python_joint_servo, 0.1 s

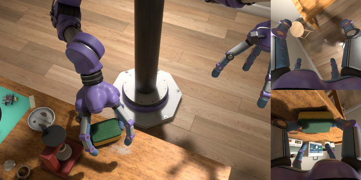R joints 19 25 101 55 -100 -9, 696 -399 49, 57 0 -82, 58 70 41, 117, tips 0 -68 179, 69 0 179, 0 68 179, -68 0 179. L joints 45 -17 83 56 -139 124, 726 38 175, 30 -32 -90, -54 -84 12, 195, tips 0 110 179, 110 0 179, 0 -110 179, -110 0 179. Camera 1068 -437 808, -55 19 -82, 32 95 0
right.servo_j([0.324, 0.439, 1.755, 0.962, -1.746, -0.166])
right.gripper.move(0.117)
right.move_thumb(0.000, -0.068, 0.179)
right.move_index(0.069, 0.000, 0.179)
right.move_middle(0.000, 0.068, 0.179)
right.move_ring(-0.068, 0.000, 0.179)
left.servo_j([0.792, -0.301, 1.451, 0.985, -2.426, 2.162])
left.gripper.move(0.195)
left.move_thumb(0.000, 0.110, 0.179)
left.move_index(0.110, 0.000, 0.179)
left.move_middle(0.000, -0.110, 0.179)
left.move_ring(-0.110, 0.000, 0.179)

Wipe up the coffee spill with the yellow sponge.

right.servo_j([0.373, 0.362, 1.707, 0.899, -1.759, -0.188])
right.gripper.move(0.116)
right.move_thumb(0.000, -0.067, 0.178)
right.move_index(0.065, -0.002, 0.179)
right.move_middle(0.000, 0.069, 0.178)
right.move_ring(-0.069, 0.000, 0.179)
